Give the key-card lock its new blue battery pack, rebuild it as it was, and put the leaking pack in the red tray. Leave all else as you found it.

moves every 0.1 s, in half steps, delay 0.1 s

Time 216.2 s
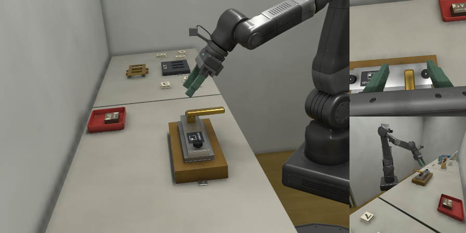C523 R504588512436577496493500600070e626514533

R500454500
R498480501
R498494501
hold
R501500502
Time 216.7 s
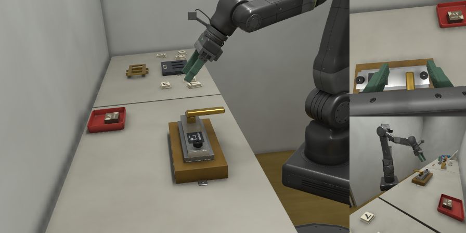C523 R504581512436577496493500600070e628515533

hold
hold
hold
hold
hold
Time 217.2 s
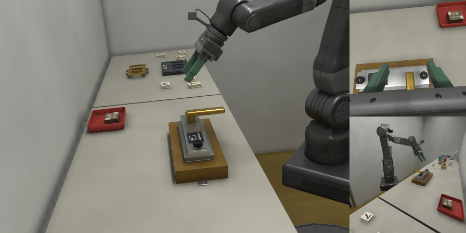C523 R504582512436577496493500600070e628515533

done
